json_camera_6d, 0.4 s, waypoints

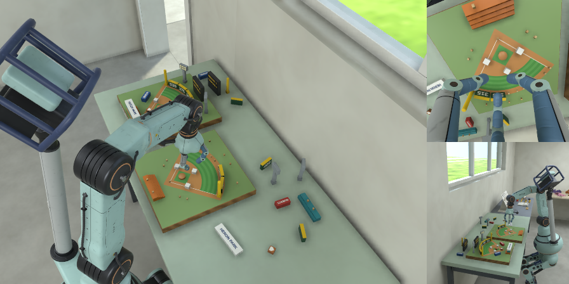R -80 66 1319, -1 65 76, 36 -71 60, 38, tips 0 -27 146, 23 13 146, -24 14 146. Base. Camera 1154, -1 -68 -74
{"arm": {"position": [-0.080, 0.066, 1.319], "rotation": [-0.932, -0.283, 0.228, 0.363, -0.709, 0.604], "gripper": 0.038, "thumb": [0.000, -0.027, 0.146], "index": [0.023, 0.013, 0.146], "middle": [-0.024, 0.014, 0.146]}, "base": [0.000, 0.000, 0.000]}

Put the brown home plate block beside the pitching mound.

{"arm": {"position": [0.035, 0.138, 1.229], "rotation": [-0.903, -0.322, 0.284, 0.430, -0.675, 0.600], "gripper": 0.038, "thumb": [0.000, -0.027, 0.146], "index": [0.023, 0.013, 0.146], "middle": [-0.024, 0.014, 0.146]}, "base": [0.000, 0.000, 0.000]}
